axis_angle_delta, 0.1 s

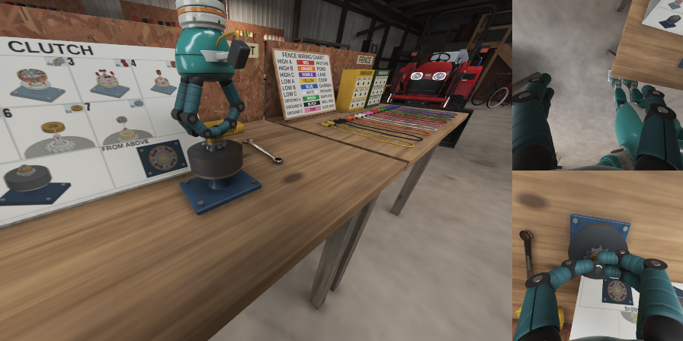R 427 -228 115, 0 0 -100, -4 100 0, 7, tips 0 -14 129, 12 7 128, -12 14 131. L 445 355 427, 0 0 -100, 0 -100 0, 126, tips 0 75 145, 12 -74 147, -12 -74 147. Base. Head -46 30. Camera 171 -65 213, 60 -62 -50, -72 -70 0

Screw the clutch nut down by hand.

right position: 0.1 0.4 0.0; rotation: -0.01 -0.01 -1.00 27.2; gripper: 0.0; thumb: 0.0 0.3 -0.2; index: 0.0 0.1 0.0; middle: 0.0 -0.5 -0.2
left position: 0.0 0.0 0.0
base: 0.0 0.0 0.0
